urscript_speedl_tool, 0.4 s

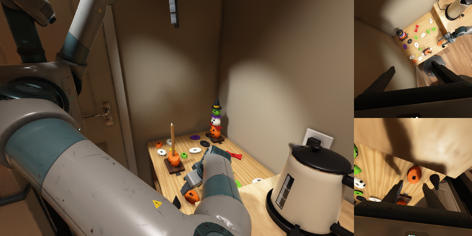R 42 529 511, -27 87 42, -85 0 -53, 68. L -3 -136 913, 7 100 -1, -9 0 -100, 128. Base. Camera 577, -1 38 93, 100 3 0

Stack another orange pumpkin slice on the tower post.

speedl(in_tool([0.022, 0.002, 0.037, 0.00, 0.00, 0.00]), a=5) # right
rq_move(120) # right
speedl(in_tool([0.000, 0.000, 0.000, 0.00, 0.00, 0.00]), a=5) # left
rq_move(0) # left
set_base([0.000, 0.000, 0.000])
